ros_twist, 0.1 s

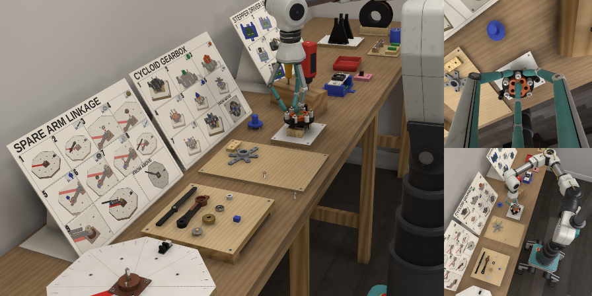R 443 -204 75, 0 0 -100, -85 -53 0, 28, tips 0 -20 199, 17 10 200, -18 10 200. Camera -207 1316 770, 46 -77 -44, -87 -48 -6

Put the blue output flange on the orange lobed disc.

twist: {linear: {x: 0.013, y: 0.000, z: 0.059}, angular: {x: 0.00, y: 0.00, z: 0.00}}
gripper: {position: 0.029}
thumb: {thumb_x: 0.000, thumb_y: -0.020, thumb_z: 0.000}
index: {index_x: 0.019, index_y: 0.010, index_z: 0.000}
middle: {middle_x: -0.016, middle_y: 0.011, middle_z: 0.000}
